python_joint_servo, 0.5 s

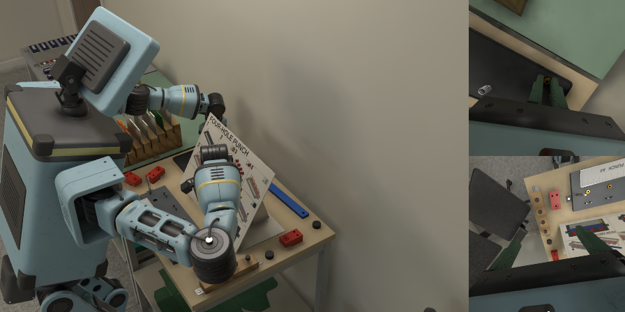R joints 108 71 -80 136 95 -96 65, 341 -295 241, 0 0 -100, 1 100 0, 110. L joints 94 17 -94 34 78 -79 -55, 635 299 22, -6 20 -98, 97 25 0, 15. Torso joints 456. Base. Camera -168 -1279 1280, 40 69 -60, 85 -53 -4
right.servo_j([1.892, 1.244, -1.396, 2.366, 1.661, -1.675, 1.134])
right.gripper.move(0.110)
left.servo_j([1.646, 0.295, -1.640, 0.599, 1.362, -1.385, -0.953])
left.gripper.move(0.015)
torso.move(0.456)
base.move(0.000, 0.000, 0.000)

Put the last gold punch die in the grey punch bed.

right.servo_j([1.892, 1.244, -1.396, 2.366, 1.660, -1.675, 1.135])
left.servo_j([1.669, 0.326, -1.634, 0.663, 1.359, -1.415, -0.927])
left.gripper.move(0.000)
